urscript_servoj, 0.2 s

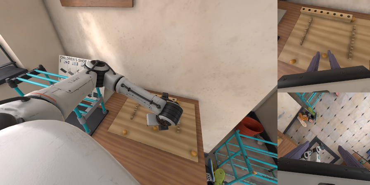R joints 30 107 -18 123 -71 93 -118, 301 -420 266, 0 0 -100, -57 -82 0, 128. L joints 79 36 -101 114 52 -95 127, 460 207 70, 34 33 -88, 71 -71 0, 35. Torso joints 396. Base. Head 40 40. Camera 135 55 574, 59 49 -64, 64 -77 0
servoj([0.5289, 1.8590, -0.3068, 2.1527, -1.2308, 1.6258, -2.0607]) # right
rq_move(0) # right
servoj([1.3792, 0.6240, -1.7623, 1.9894, 0.9036, -1.6552, 2.2188]) # left
rq_move(186) # left
set_torso([0.396])
set_base([0.000, 0.000, 0.0000])
set_head([0.6986, 0.6964])

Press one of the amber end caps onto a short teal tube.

servoj([1.3768, 0.6234, -1.7629, 1.9873, 0.9014, -1.6538, 2.2185]) # left
set_head([0.6964, 0.6964])
